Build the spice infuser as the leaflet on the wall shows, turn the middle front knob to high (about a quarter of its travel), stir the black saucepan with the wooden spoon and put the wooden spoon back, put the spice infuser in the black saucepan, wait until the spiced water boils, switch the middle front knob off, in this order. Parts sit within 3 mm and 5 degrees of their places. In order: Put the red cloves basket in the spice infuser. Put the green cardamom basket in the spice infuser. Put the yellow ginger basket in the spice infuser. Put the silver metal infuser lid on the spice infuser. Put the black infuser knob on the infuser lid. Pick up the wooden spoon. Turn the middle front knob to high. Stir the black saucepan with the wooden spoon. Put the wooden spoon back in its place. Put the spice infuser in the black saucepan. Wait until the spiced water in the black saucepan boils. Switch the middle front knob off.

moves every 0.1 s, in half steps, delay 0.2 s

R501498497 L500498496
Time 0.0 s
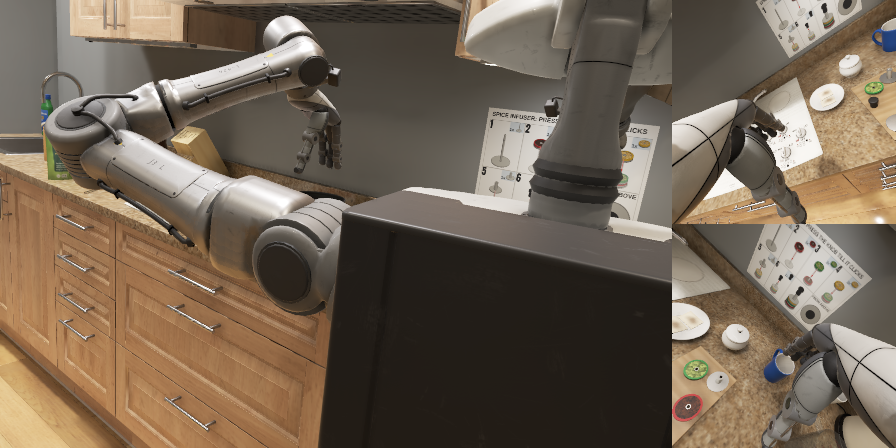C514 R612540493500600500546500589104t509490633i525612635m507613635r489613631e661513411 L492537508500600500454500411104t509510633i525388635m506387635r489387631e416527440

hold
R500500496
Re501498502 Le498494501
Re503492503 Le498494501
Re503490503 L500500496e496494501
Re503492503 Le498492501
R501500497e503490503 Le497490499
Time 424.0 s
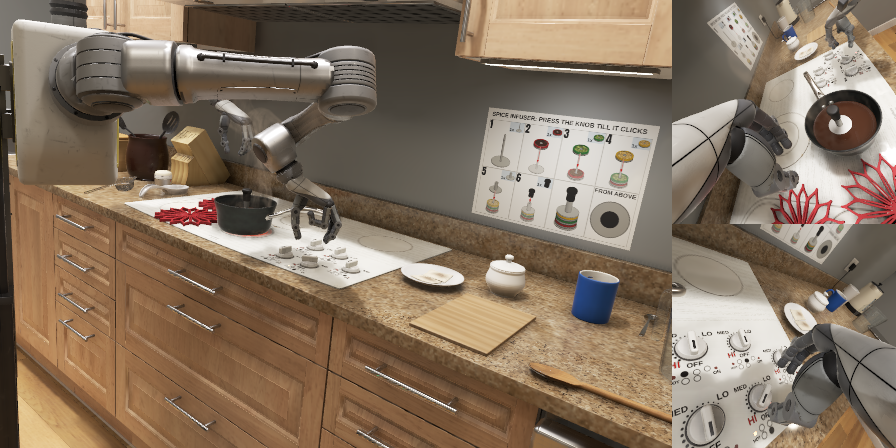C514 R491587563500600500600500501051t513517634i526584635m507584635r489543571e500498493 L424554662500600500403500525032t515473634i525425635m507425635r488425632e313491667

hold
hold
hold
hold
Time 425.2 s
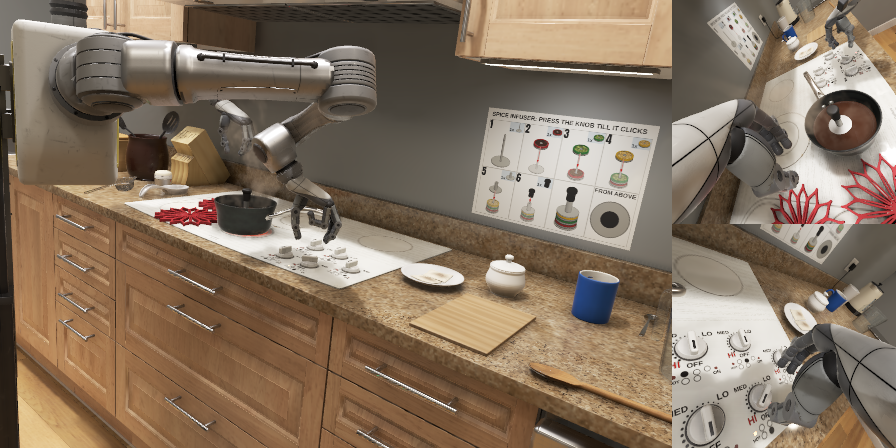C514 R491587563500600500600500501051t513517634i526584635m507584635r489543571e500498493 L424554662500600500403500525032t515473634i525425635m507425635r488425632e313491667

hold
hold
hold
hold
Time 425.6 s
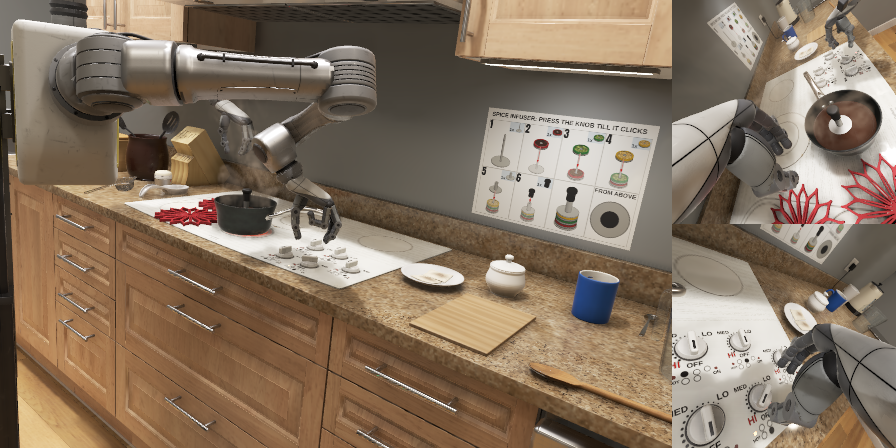C514 R491587563500600500600500501051t513517634i526584635m507584635r489543571e500498493 L424554662500600500403500525032t515473634i525425635m507425635r488425632e313491667

hold
hold
hold
hold
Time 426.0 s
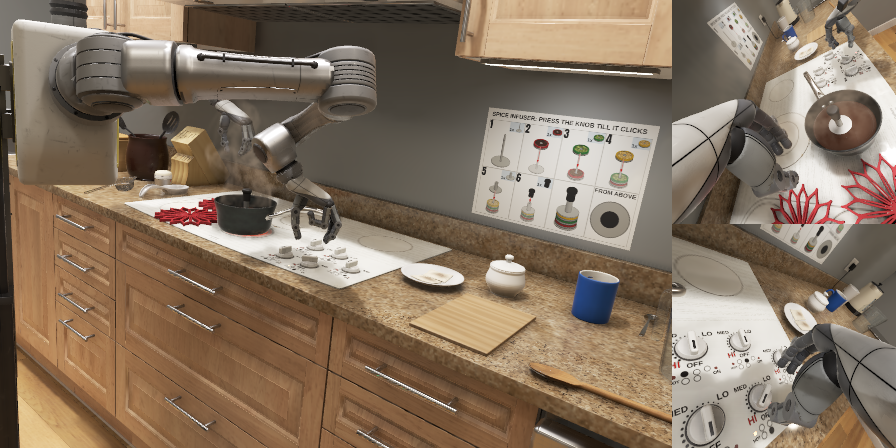C514 R491587563500600500600500501051t513517634i526584635m507584635r489543571e500498493 L424554662500600500403500525032t515473634i525425635m507425635r488425632e313491667

hold
hold
hold
hold
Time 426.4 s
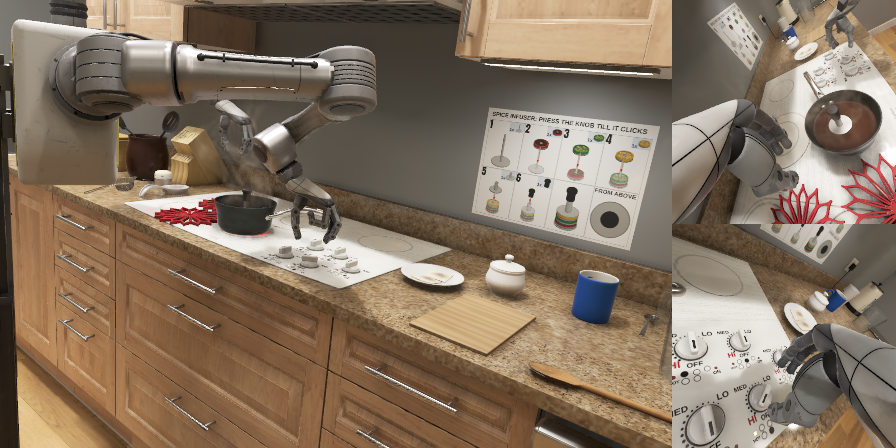C514 R491587563500600500600500501051t513517634i526584635m507584635r489543571e500498493 L424554662500600500403500525032t515473634i525425635m507425635r488425632e313491667

hold
hold
hold
hold
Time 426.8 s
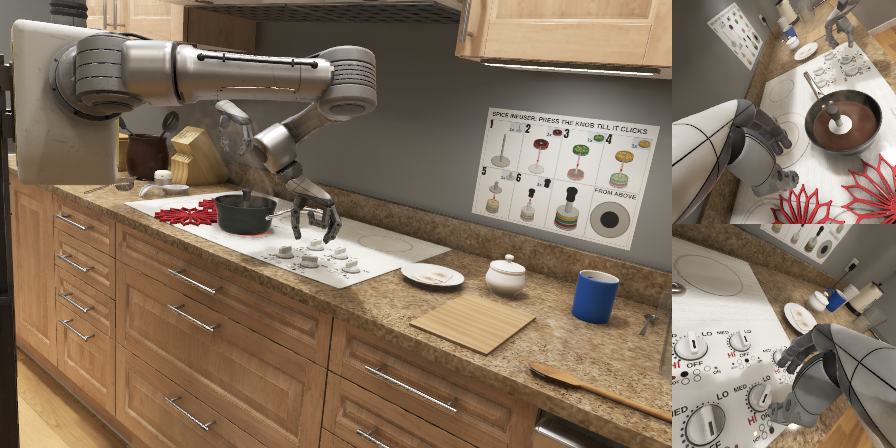C514 R491587563500600500600500501051t513517634i526584635m507584635r489543571e500498493 L424554662500600500403500525032t515473634i525425635m507425635r488425632e313491667

hold
hold
hold
hold
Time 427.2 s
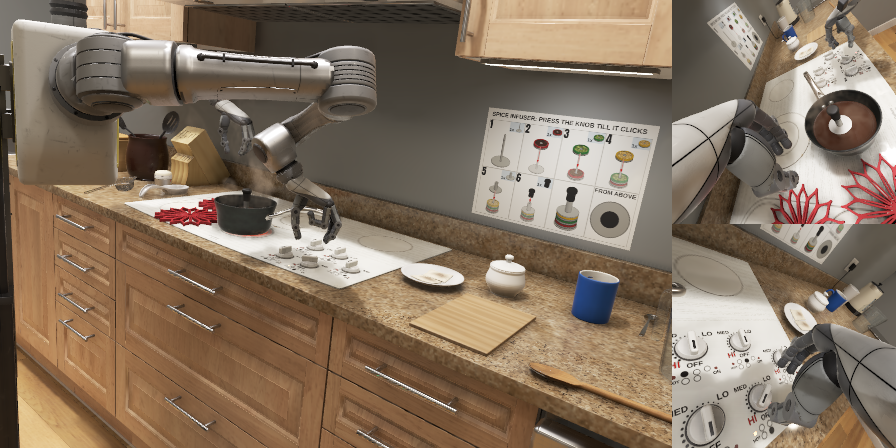C514 R491587563500600500600500501051t513517634i526584635m507584635r489543571e500498493 L424554662500600500403500525032t515473634i525425635m507425635r488425632e313491667

hold
hold
hold
hold
